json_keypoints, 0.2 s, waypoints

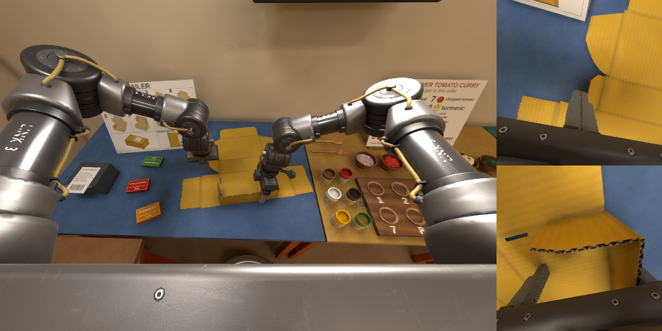R 441 -46 17, -4 20 -98, -99 -12 1, 99. L 537 177 71, 33 11 -94, 16 -98 -6, 0. Base. Head 0 54. Camera 118 1 626, 58 0 -81, 0 -100 0
{"right": {"points": [445.7, -70.4, 134.4, 500.1, -39.0, 16.2, 382.4, -53.3, 17.7]}, "left": {"points": [497.6, 163.6, 184.1, 538.4, 167.4, 70.8, 535.1, 187.1, 72.1]}, "base": [0.0, 0.0, 0.000], "head": [0.001, 0.951]}

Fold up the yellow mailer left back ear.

{"right": {"points": [450.5, -70.6, 125.2, 500.8, -39.1, 5.0, 382.5, -54.0, 10.8]}, "left": {"points": [503.3, 138.8, 182.2, 544.0, 139.0, 68.6, 539.9, 163.7, 70.0]}}
